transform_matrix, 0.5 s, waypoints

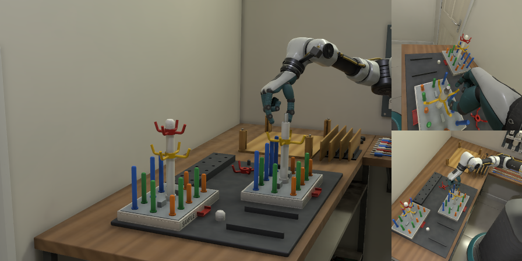R 445 -321 219, -5 29 -96, 98 21 1, 23, tips 15 20 124, 15 73 126, 6 43 74, -10 40 65, -21 39 59. Base. Camera 925 1207 541, -15 -96 -22, -99 16 0
matrix: -0.207 0.977 -0.048 0.445 0.934 0.212 0.288 -0.321 0.292 0.014 -0.956 0.219; gripper: 0.023; thumb: 0.015 0.020 0.124; index: 0.015 0.073 0.126; middle: 0.006 0.043 0.074; ring: -0.010 0.040 0.065; little: -0.021 0.039 0.059
base: 0.000 0.000 0.000

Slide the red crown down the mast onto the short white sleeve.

matrix: 0.193 0.980 0.059 0.495 0.961 -0.200 0.191 -0.433 0.199 0.020 -0.980 0.169; middle: 0.006 0.044 0.074; ring: -0.010 0.041 0.066
